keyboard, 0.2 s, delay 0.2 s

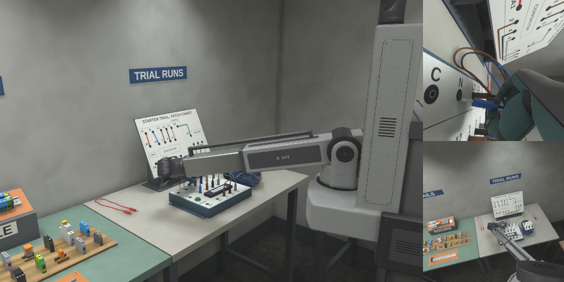R -75 582 1482, 74 63 25, -14 -22 97, 0, tips 18 40 104, 20 51 101, 7 33 76, -8 29 68, -17 30 61. Base. Camera 667, 0 26 97, 100 1 0

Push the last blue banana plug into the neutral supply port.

> a2 w1 middle 0 0 -1
